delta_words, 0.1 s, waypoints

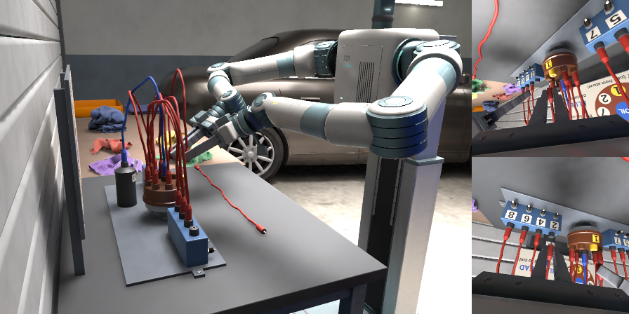R -189 322 1134, -71 54 -45, 54 0 -84, 14. L -122 293 1010, -80 54 25, -30 0 -95, 14. Base. Camera 471, 1 28 96, 100 -2 0

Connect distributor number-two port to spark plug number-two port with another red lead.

R left 34 down 16 near 20 tipaway 1 close 14 L left 35 down 15 away 12 tipleft 1 close 14 B500500500
